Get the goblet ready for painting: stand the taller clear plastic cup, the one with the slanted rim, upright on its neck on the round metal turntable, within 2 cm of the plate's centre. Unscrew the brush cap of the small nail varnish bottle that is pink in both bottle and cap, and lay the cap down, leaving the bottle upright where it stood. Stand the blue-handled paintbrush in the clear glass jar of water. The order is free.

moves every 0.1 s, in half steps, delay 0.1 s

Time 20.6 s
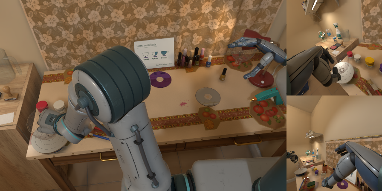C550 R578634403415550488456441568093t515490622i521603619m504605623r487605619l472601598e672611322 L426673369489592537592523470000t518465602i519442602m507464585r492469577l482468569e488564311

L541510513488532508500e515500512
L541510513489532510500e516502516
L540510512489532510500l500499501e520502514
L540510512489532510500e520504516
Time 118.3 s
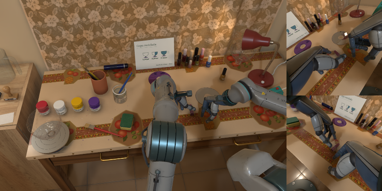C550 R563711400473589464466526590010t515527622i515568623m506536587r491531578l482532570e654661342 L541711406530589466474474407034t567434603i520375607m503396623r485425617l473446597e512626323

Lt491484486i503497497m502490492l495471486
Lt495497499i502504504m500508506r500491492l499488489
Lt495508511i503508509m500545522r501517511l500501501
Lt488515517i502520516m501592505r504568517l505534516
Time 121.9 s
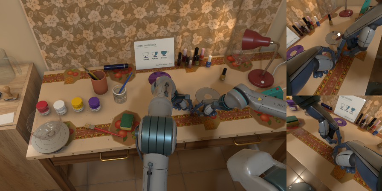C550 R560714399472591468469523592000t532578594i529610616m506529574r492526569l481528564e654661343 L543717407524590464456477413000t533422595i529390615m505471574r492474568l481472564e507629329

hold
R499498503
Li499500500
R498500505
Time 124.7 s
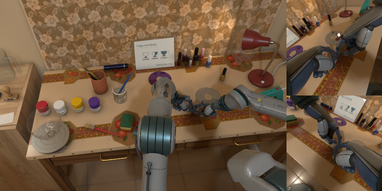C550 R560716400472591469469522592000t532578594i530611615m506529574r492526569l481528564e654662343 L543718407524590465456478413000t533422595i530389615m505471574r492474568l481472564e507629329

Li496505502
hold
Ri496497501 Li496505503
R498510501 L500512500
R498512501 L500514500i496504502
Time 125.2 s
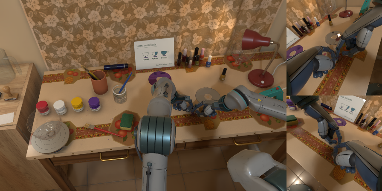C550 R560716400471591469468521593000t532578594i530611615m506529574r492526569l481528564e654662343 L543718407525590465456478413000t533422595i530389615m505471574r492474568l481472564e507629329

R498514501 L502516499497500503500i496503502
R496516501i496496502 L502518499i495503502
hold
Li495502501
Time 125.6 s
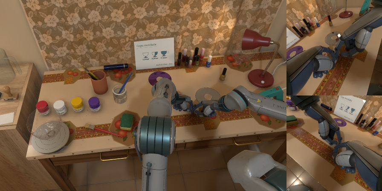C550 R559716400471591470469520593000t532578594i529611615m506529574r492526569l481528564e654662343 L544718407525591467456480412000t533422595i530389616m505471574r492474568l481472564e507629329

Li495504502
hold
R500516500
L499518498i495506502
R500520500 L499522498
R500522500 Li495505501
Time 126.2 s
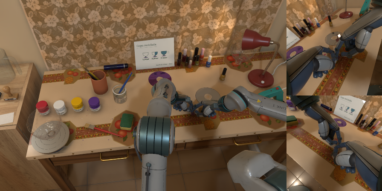C550 R559716400471591471469520593000t532578594i529611615m506529574r492526569l481528564e654662343 L544718407525591467456481412000t533422595i529390616m505471574r492474568l481472564e506629329

R500522500 L499524498i495501500
R500524500 L499526498i495502500
R500526500 L499526498i494503501
hold
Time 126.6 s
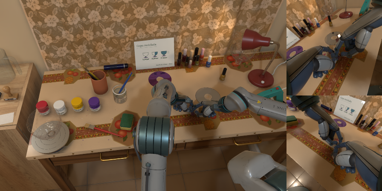C550 R559717400470591472468518593000t532578594i530611615m506529574r492526569l481528564e654663343 L544719407526591468456481412000t533422594i530388614m505471574r492474568l481472564e506629330

Li494502501
Ri495495503
Li493502502
R500522500 L498520501t500499500i493503502
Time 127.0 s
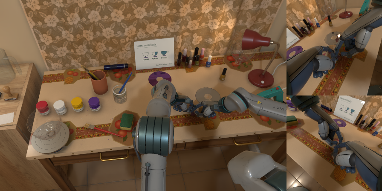C550 R559717400470591472468518593000t532578594i530612615m506529574r492526569l481528564e655663343 L544719407526591468456481412000t533422594i530387614m505471574r492474568l481472564e506629330

R500518500i494493503 L498516501i493505503
R502512499i493491503 L498508501t500500501i493508504
R502508499 L497502499i493509504
R502504499i492493502 L496500499i494510504
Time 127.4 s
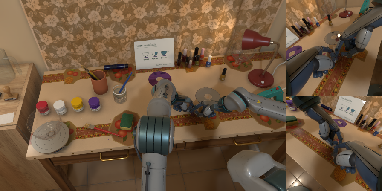C550 R559717400470591471468519593000t532578594i531611616m506529574r492526569l481528564e655663343 L544719407525591466456480413000t532421594i529385614m505471574r492474568l481472564e506629330

R502500499i492495502 L496498499i494510505
R502498499i493496501 L496494499i496511504
R502496499i495497501 L497494499i497508503
R502492499i497499500 L499494498i499506502
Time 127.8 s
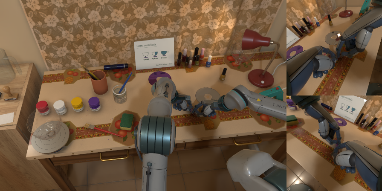C550 R560716400472591469468522592000t532578594i525606617m506529574r492526569l481528564e654662343 L543717407524590465456478413000t533422595i524392617m505471574r492474568l481472564e507629329

R501488502i500502500 L497490499i500506502e511496496
R503482501i504504499 L496482501i504497499
R506478500i506504498 L494478500i505494497
R515474499 L487474500i505493497
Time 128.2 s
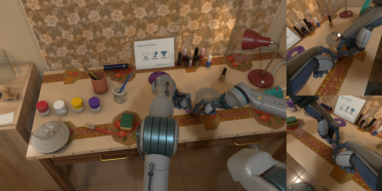C550 R560713400472591468469523592000t532578594i526608617m506529574r492526569l481528564e654661343 L543714407524590464456477413000t533422595i525395618m505471574r492474568l481472564e508628328

R523470498 L477470502
R525470500 L473470501
R517482500 L481480500i500499500
hold
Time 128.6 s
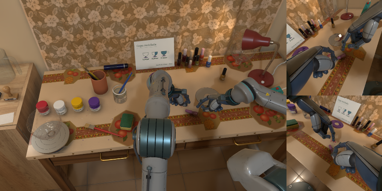C550 R565706400472591468469523592000t532578594i529610615m506529574r492526569l481528564e656660340 L538708407523590464456477413000t533422595i529390616m505471574r492474568l481472564e506627326

hold
R500502500
hold
hold
L496496499502496493500
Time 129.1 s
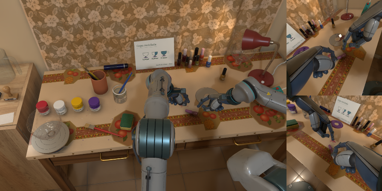C550 R565706400472591468469523592000t532578594i529610615m506529574r492526569l481528564e657660339 L538708407523590464456477413000t533422595i529390616m505471574r492474568l481472564e506626325

L489492499504490486500
L485486499506484481500
L482484498509480476500
L480482498509478471500
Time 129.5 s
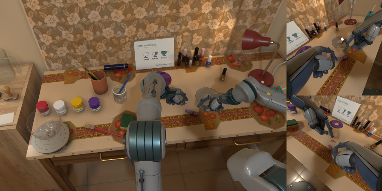C550 R565706400472591468469523592000t532578594i529610615m506529574r492526569l481528564e657660339 L536705407536588470462485409000t533422595i529390616m505471574r492474568l481472564e501625323

L480482498507478472500
L480482498508478474500
L480482498508478474500e446502472
L482484498510478473500e442508472
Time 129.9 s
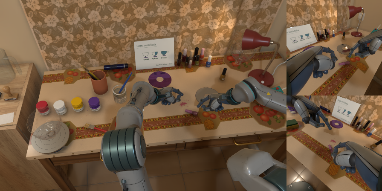C550 R565706400472591468469523592000t532578594i529610615m506529574r492526569l481528564e657660339 L533701407558580483476497403000t533422595i529390616m505471574r492474568l481472564e488624317

R500500500500502500500 L482484498510478473500
R495502504501506497500 L482484498509478471500
R491504510504512492500 L482484498507478472500
R484506514506520487500 L480484498507478472500
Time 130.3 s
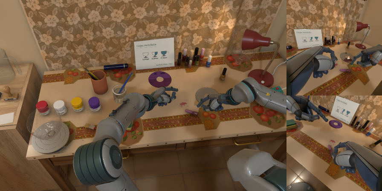C550 R564707400472591470472523593000t532578594i529610615m506529574r492526569l481528564e656660340 L530697408575567500493507400000t533422595i529390616m505471574r492474568l481472564e473628311

R481506517508526487500 L482484498510478473500
R478506516508526487500 L484486497509480476500
R480506515506524487500 L489488498507482477500
R484506514506524487500 L501492496505486477500
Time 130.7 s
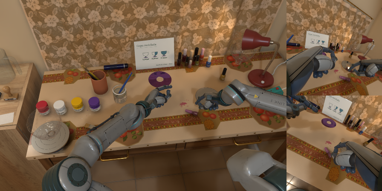C550 R560708404477595479492519598000t532578594i529610615m506529574r492526569l481528564e649654342 L526693408585551516511513401000t533422595i529390616m505471574r492474568l481472564e454640305

R484508514506522487500 L494494496504486480500
R484506514506520487500 L480490498506482481500
R484506514506522487500 L477488500508480480500
R482508515508526487500 L481484500509478476500
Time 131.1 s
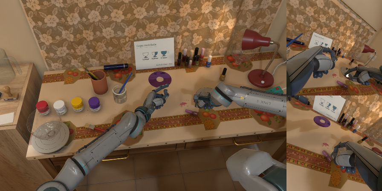C550 R557710408483598487510515598000t532578594i529610615m506529574r492526569l481528564e640648344 L524690407589537528525514404000t533422595i529390616m505471574r492474568l481472564e435673303

R479508518507526485500 L485482499510478473500
R477508519507528485500 L484484497510478473500
R477508519507528485500 L486484496510478473500
R477508519507526485500 L489482498510478473500
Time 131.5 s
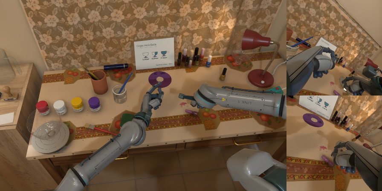C550 R553711412491599495531508595000t532578594i529610615m506529574r492526569l481528564e626643347 L521686408588517545543513411000t533422595i529390616m505471574r492474568l481472564e433685300

R482508515506522487500 L493484498509482476500
R487506511505516490500 L495490498507488483500
R492504507504510494500 L497494499503492490500
hold
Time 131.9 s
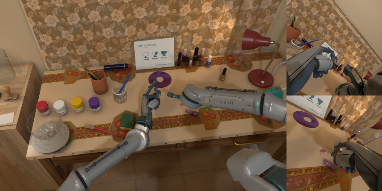C550 R549713415499600499546501589000t532578594i529610615m506529574r492526569l481528564e612642348 L519683408583501556555510417000t533422595i529390616m505471574r492474568l481472564e433686300

hold
hold
Rt500497504i499500501
Rt498479519i495498502m500502503r500500501
Rt492448528i491496502m500503506r500502504l501501502
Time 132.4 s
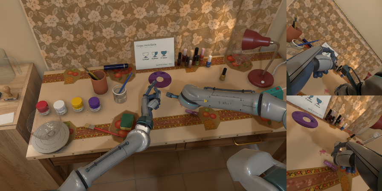C550 R549713415500600500546500589000t532577595i529610615m506529574r492526569l481528564e610642349 L519682408582501557556510418000t533422595i529390616m505471574r492474568l481472564e433686301

Rt488428523i489494502m501506510l501502504
Rt486439510m501504508r499504507
Rt489459499m500504506l500503505
Rt494480497m500503504
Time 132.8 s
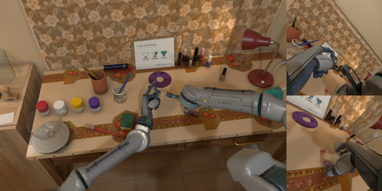C550 R549713415500600500546500589044t521510625i517604618m507534583r492529574l481530567e610642349 L519682408582501557556510418000t533422595i529390616m505471574r492474568l481472564e433686301

Rm500502502r500501502l501501502
Rr500501501l501501501
Lt500504504m500499502
Lt498522518i498502501m500493518r499499501
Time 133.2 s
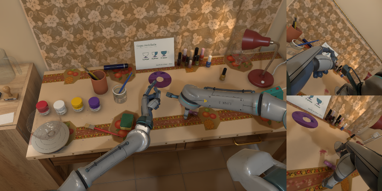C550 R549713415500600500546500589065t515490622i516604618m506536587r491531578l481532571e610642349 L519682408582501557556510418000t533422595i529390616m505471574r492474568l481472564e433686301

Lt492549528i496505502m500470541r500499502l501499501
Lt487567524i496506503m500440544r499497506l501499502
Lt487563510m501435527l501497505
Lt490545500m501455508r500499504
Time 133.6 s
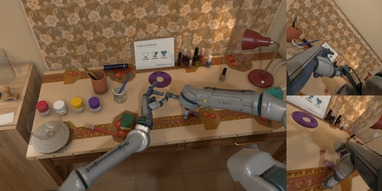C550 R549713415500600500546500589065t515490622i516604618m506536587r491531578l481532571e610642349 L518682408582501557556510418050t522477625i525395618m505428621r492472572l481471566e433686301

Lt494524496i499501500m501478499r500499503
Lt497509498r500499502
Rt500503500i500498501 Lt499500499i500502501m500502500r500498503l501499502
Rt500513500i499489503 Lt500488500i500511503m500513500
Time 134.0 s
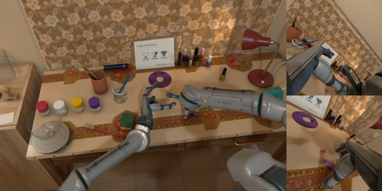C550 R549713415500600500546500589065t515490622i516604618m506536587r491531578l481532571e610642349 L519682408582501557556510418093t515510622i524397619m506396623r492470576l481469570e433686301

Lt500488500l501499501
Rt500512500 Lt500489500m500512500
Rt500512500i500494501 Lt500489500i500511502m500512500
Rt500511500i500495501 Lt500489500i500518501m500512500
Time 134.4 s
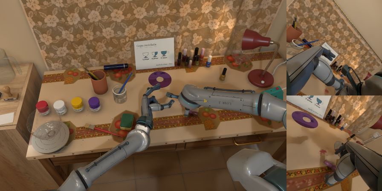C550 R549713415500600500546500589045t515505622i515593621m506536587r491531578l481532571e610642349 L519682408582501557556510418072t515496622i524407622m506411623r492469578l482468571e433686301

Rt500508500i500489502 Lm500512500
Rt500505500i500479501 Lt500494500m500505500
Rt500504500 Lt500495500m500504500
Rt500504500i500491500 Lt500494500
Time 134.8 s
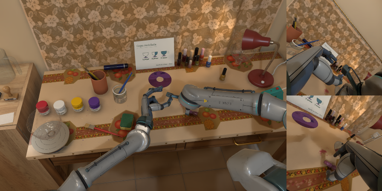C550 R549713415500600500546500589026t515515622i515575623m507536587r491531578l481532571e610642349 L519682408582501557556510418047t515486622i524424623m506423623r492469578l482468571e433686301

Rt500504500i500497500 Lt500497499i500504500m500505499r500500499l500500499
Rt500506500 Lt500504500i500501500m500501500l501500500
Rt500507500 Lt500498499i500501500m500502500
Rt500504499i500493499r500500499 Lt501481496i499508499m500508498r500501497l501500498
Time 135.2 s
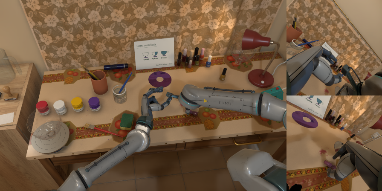C550 R549713415500600500546500589017t515521622i515570623m507536587r491531578l481532571e610642349 L519682408582501557556510418042t515484622i524427623m506426623r492469578l482468570e433686301

Rt500500499i500499500 Lt500499500i500499500m500499500r499500500l500500501
Rt500502500i500501500 Lt499502501
hold
hold
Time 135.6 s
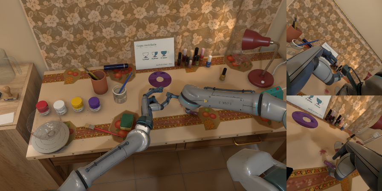C550 R549713415500600500546500589013t515524622i515568623m507536587r491532578l481532571e610642349 L519682408582501557556510418037t515479622i524426623m506426622r491469578l481468571e433686301

Lt500501500i500499500l501499500
hold
R500506500
R500514500
R500522500
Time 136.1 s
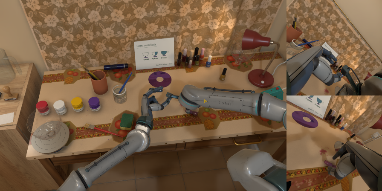C550 R549714415500600500546500589012t515526622i515569623m507536587r491532578l481532571e610642349 L519682408582501557556510418039t515480622i524425623m506426623r491469578l482468570e433686301

R498524501499498498500
R500526500
R500526500499498498500 Lt505500500
R500520500 Lt509500501
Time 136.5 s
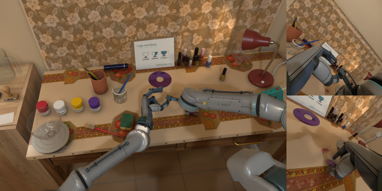C550 R549718415499600500545501589012t515526622i515569623m507536587r491532578l481532571e610644350 L519683408582501557556510418040t507481621i524425623m506426623r491469578l482468570e433686301

R502514499 Lt513499501
Lt515498501
Lt517497500
Rt499502500i500497500 Lt519497500
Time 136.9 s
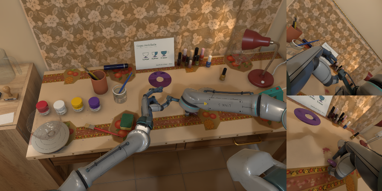C550 R548719415497600499545502589012t515526622i515569623m507536587r491532578l481532571e611644351 L519683408582501557556511418041t506482622i524425623m506426623r491469578l482468570e433686301

Rt500505500i501494499 Lt520496500
Rt500505500i501494499 Lt521496500
Rt500505500i500497500 Lt521495499
Rt500504500i500501500 Lt521495499
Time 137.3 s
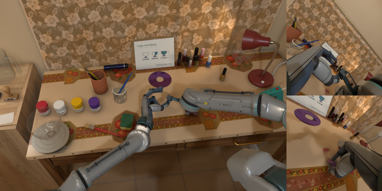C550 R548718415497600499545502590004t515530622i516563622m507536587r491532578l481532571e612644351 L519683408582501557556511418041t509481622i524425623m506426623r491469578l482468570e433686301

Rt500504500 Lt522495499
Rt500504500i500498500
Rt499504500i500496499 Lt522494498
Rt500504500i501495499 Lt522494498
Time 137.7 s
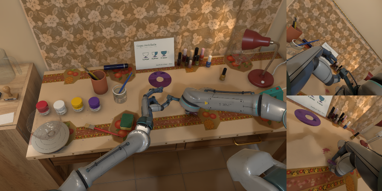C550 R548718415496600499544502590000t515535622i516563622m507536587r491532578l481532571e612644351 L519683408582501557556511418041t512481622i524425623m506426623r491469578l482468570e433686301

Rt500504500 Lt522494498
Rt500504500i499503501
Rt500500499i499508501 Lt522494497
Rt501505497i500502500m500499499l501500499
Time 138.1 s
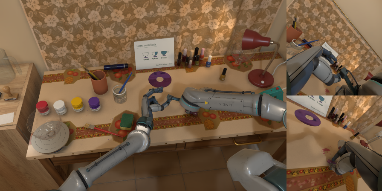C550 R548718415496600499544503590000t515538622i516562622m507537587r491532578l481532571e612644351 L519683408582501557556511418040t513481622i524425623m506426623r491469578l482468570e433686301

Rt501509497i501495499m500498496r500499496l502499497 Lt522494497
Rt501509497i501492499m500498496l502499496 Lt522494497
Rm500498496r500499496l502499496 Lt522493497
Rt500504499i500498500m500498496r500499496l501499496
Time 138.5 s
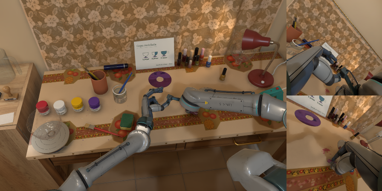C550 R548718416496600499544503590000t516542621i516561622m506536585r492531575l482531568e612644351 L519684408582501557556511418040t514480622i524425623m506426623r491469578l482468570e433686301

Rt500506499i500496499m500498496r500499496l501500497
Rt500507499m500498496r500499496
Ri501495499m500498496r500500497
Rt500507498
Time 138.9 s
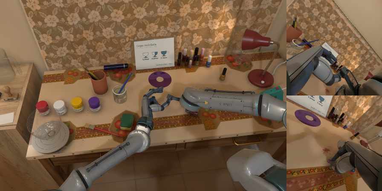C550 R548718415496600499544503590000t516543621i516559622m506536583r492530571l483531563e612644351 L519684408582501557556511418040t515480622i524425623m506426623r491469578l482468570e433686301

Rm500499497
R506514498t500503499i500499500m500500499r500500499 Lt520493498
R506506498t500499500i500501500m500500501r500500501l500500501
R504502501t500497500i499504501l500500501 L487490500499500496500
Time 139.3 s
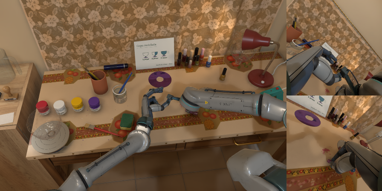C550 R548717415496600499544503590000t517543621i517558622m506536582r492530571l483531563e612644350 L519683408582501557556511418040t516480622i524425623m506426623r491469578l482468570e433686301

R504502499t499487500i498510501m500500502r500500502l500500502 L473490503t517493498
R504504499t499486500i499508501m500500502r500501503l500501502 L456490509498502494500t515494498
Rt499489500m500501503l500501504 L449494511t507500499
Rr499501503l500501504 L451498511t488505501
